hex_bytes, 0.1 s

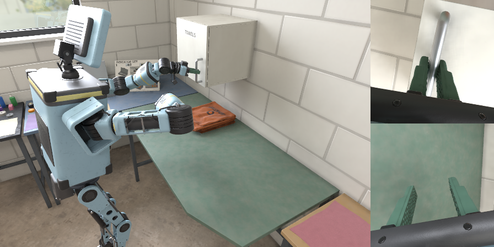R -7 693 1113, 50 79 35, 66 -61 45, 50. L 68 491 1398, 92 27 29, -30 0 96, 14. Base. Camera 950, -1 52 85, 100 1 0

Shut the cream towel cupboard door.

8008008008008008008C7800800800800800800EFF800800800
